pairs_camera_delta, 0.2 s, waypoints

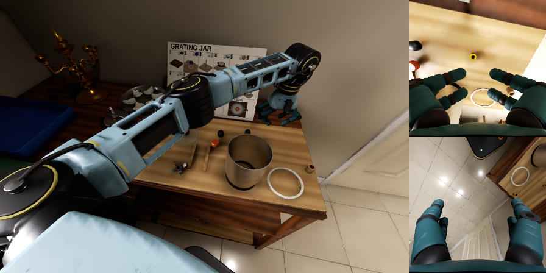R 420 79 124, 0 66 75, -48 -66 58, 112, tips 19 -66 131, 19 66 131, -19 66 131, -19 -66 131. L 243 -48 581, 0 67 75, 100 2 -1, 32, tips 19 24 109, 19 -24 109, -19 -24 109, -19 24 109. Base. Head 33 49. Camera 526, 0 -66 -75

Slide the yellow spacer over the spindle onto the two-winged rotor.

R: position x=-1 y=+0 z=+0 rotation rx=-0.1 ry=+0.0 rz=+0.0 index index_x=+0 index_y=+0 index_z=+0 middle middle_x=+0 middle_y=+0 middle_z=+0 ring ring_x=+0 ring_y=+0 ring_z=+0 | L: position x=-12 y=+50 z=+43 rotation rx=+0.4 ry=+0.3 rz=-0.2 grip=-1 index index_x=+0 index_y=+0 index_z=+0 middle middle_x=+0 middle_y=+0 middle_z=+0 ring ring_x=+0 ring_y=+0 ring_z=+0 | base forward=+0 left=+0 turn_left=+0.0
